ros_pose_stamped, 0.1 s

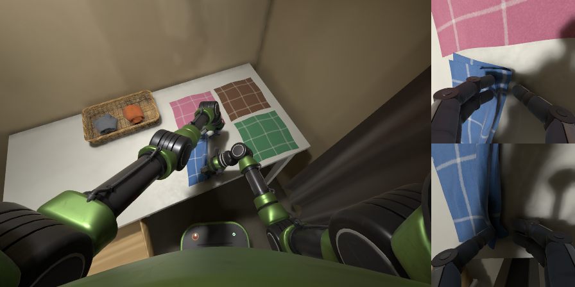R 407 7 825, -3 31 -95, 10 -95 -31, 24, tips 0 -21 146, 12 20 147, -12 20 147. L 618 15 824, -4 37 -93, 10 -92 -37, 24, tips 0 21 145, 12 -20 147, -12 -20 146. Base. Head -3 62. Camera 99 -4 1724, 47 -2 -88, -5 -100 0
right_pose: {position: {x: 0.4074, y: 0.0072, z: 0.8254}, orientation: {x: -0.986, y: -0.051, z: 0.007, w: 0.157}}
right_gripper: {position: 0.0238}
right_thumb: {thumb_x: 0.0000, thumb_y: -0.0211, thumb_z: 0.1456}
right_index: {index_x: 0.0115, index_y: 0.0198, index_z: 0.1467}
right_middle: {middle_x: -0.0115, middle_y: 0.0199, middle_z: 0.1466}
left_pose: {position: {x: 0.6181, y: 0.0150, z: 0.8240}, orientation: {x: -0.980, y: -0.052, z: 0.009, w: 0.191}}
left_gripper: {position: 0.0242}
left_thumb: {thumb_x: 0.0000, thumb_y: 0.0211, thumb_z: 0.1452}
left_index: {index_x: 0.0115, index_y: -0.0203, index_z: 0.1466}
left_middle: {middle_x: -0.0115, middle_y: -0.0201, middle_z: 0.1464}
base: {forward: 0.0000, left: 0.0000, turn_left: 0.000}
head: {pan: -0.052, tilt: 1.082}

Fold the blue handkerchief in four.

right_pose: {position: {x: 0.4080, y: 0.0008, z: 0.8278}, orientation: {x: -0.986, y: -0.050, z: 0.008, w: 0.156}}
right_gripper: {position: 0.0309}
right_thumb: {thumb_x: 0.0000, thumb_y: -0.0248, thumb_z: 0.1455}
right_index: {index_x: 0.0115, index_y: 0.0233, index_z: 0.1466}
right_middle: {middle_x: -0.0115, middle_y: 0.0233, middle_z: 0.1465}
left_pose: {position: {x: 0.6186, y: 0.0092, z: 0.8265}, orientation: {x: -0.980, y: -0.052, z: 0.009, w: 0.190}}
left_gripper: {position: 0.0322}
left_thumb: {thumb_x: 0.0000, thumb_y: 0.0254, thumb_z: 0.1451}
left_index: {index_x: 0.0115, index_y: -0.0238, index_z: 0.1465}
left_middle: {middle_x: -0.0115, middle_y: -0.0236, middle_z: 0.1463}
base: {forward: -0.0001, left: 0.0000, turn_left: 0.000}
